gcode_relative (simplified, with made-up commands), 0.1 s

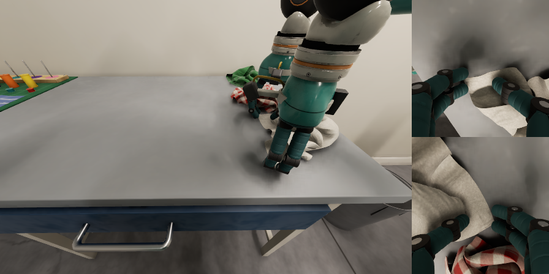R 526 -168 777, 1 0 -100, 44 90 0, 28, tips 0 -23 145, 12 22 147, -12 22 147. L 370 -136 777, 1 0 -100, 92 -40 1, 30, tips 0 24 145, 12 -23 147, -12 -23 147. Base. Head 0 40. Camera 187 0 975, 76 0 -64, 0 -100 0

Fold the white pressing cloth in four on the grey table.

T1 G91 G1 X0.0 Y0.0 Z0.0 A0.0 B0.0 C0.0 S11.5
T1 M100 (thumb) 0.0 6.2 -1.9
T1 M100 (index) 0.0 -4.4 -2.0
T1 M100 (middle) 0.0 -5.3 -2.0
T2 G91 G1 X0.0 Y0.0 Z0.0 A0.0 B0.0 C0.0 S17.3
T2 M100 (thumb) 0.0 -5.1 -2.1
T2 M100 (index) 0.0 3.9 -1.0
T2 M100 (middle) 0.0 4.0 -1.0
